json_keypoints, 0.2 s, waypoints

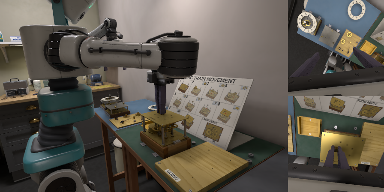R 382 -209 144, 0 0 -100, 0 -100 0, 13. L 353 239 317, 0 0 -100, 61 -79 0, 128. Base. Camera 1 -772 357, 46 86 -21, 87 -49 -7
{"right": {"points": [381.5, -209.4, 264.1, 381.6, -192.7, 144.1, 381.7, -225.3, 144.0]}, "left": {"points": [352.9, 238.8, 436.9, 398.1, 180.3, 316.8, 308.3, 297.9, 316.9]}, "base": [0.0, 0.0, 0.000]}

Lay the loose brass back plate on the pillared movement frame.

{"right": {"points": [381.7, -208.9, 261.8, 381.9, -198.8, 141.8, 381.9, -219.2, 141.8]}, "left": {"points": [352.5, 239.0, 436.9, 397.8, 180.4, 316.9, 307.9, 298.1, 317.0]}}
